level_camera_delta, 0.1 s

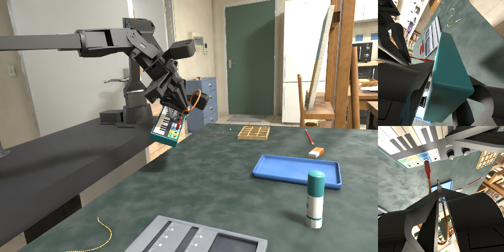R -15 110 610, 56 81 18, 20 -34 92, 7. L -58 151 675, -1 45 -89, -30 85 43, 24. Camera 287, -2 25 97, 100 7 0

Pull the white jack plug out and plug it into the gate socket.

R498501499500500500493 L500500500500500500490
